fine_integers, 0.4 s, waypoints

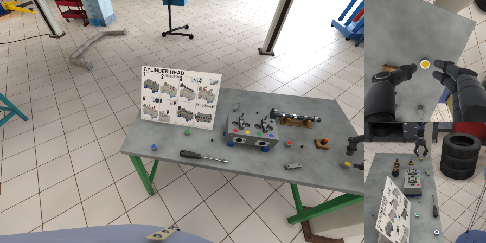R 691 -597 893, -4 -2 -100, -94 -35 5, 37, tips 0 -31 177, 15 29 178, -15 29 178. Base. Head 18 49. Camera 130 16 1539, 62 21 -76, 31 -95 -1
69092,-59740,89269,25464,-17731,-369,3745,0,-3063,17659,1517,2931,17778,-1517,2933,17778,0,0,0,3162,8546

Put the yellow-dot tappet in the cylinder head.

68966,-59678,88151,25464,-17725,-383,3790,0,-3097,17667,1517,2971,17788,-1517,2973,17788,-1,-3,-2,3162,8546
